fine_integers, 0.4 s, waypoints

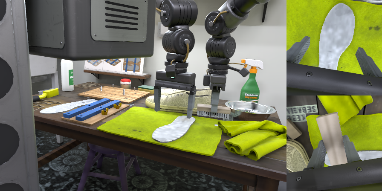R 549 -138 69, 1 0 -100, -90 -44 0, 36. L 375 -77 82, 0 0 -100, -15 99 0, 98. Base. Camera -210 -432 291, 75 61 -24, 64 -77 4
54934,-13755,6931,-26696,16550,-96,3588,37503,-7704,8155,2391,-31322,-17,9752,0,0,0

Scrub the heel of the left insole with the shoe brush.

54942,-13770,6975,-26659,16498,7,0,38167,-7348,7008,2326,-31335,-31,9752,16,0,-2
